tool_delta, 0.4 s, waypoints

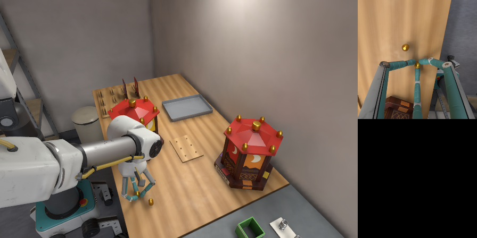R -134 661 401, 0 100 0, -100 0 2, 12, tips 0 -12 199, 10 5 200, -12 7 199. Camera 674, 1 63 78, 100 -1 0

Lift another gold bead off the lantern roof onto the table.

R500500499500500500502t500498500i501501500m499501501
